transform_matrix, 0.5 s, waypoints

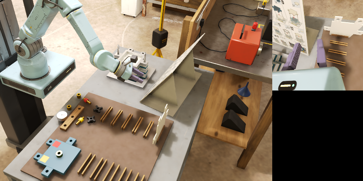R 707 -25 224, 83 27 -48, 34 -94 6, 42. Base. Camera 1027 -869 962, -28 69 -66, 91 40 4
matrix: 0.436 0.341 0.833 0.707 0.217 -0.938 0.271 -0.025 0.874 0.063 -0.483 0.224; gripper: 0.042
base: 0.000 0.000 0.000

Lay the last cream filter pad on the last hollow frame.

matrix: 0.209 0.007 0.978 0.810 0.004 -1.000 0.007 -0.080 0.978 0.002 -0.209 0.158
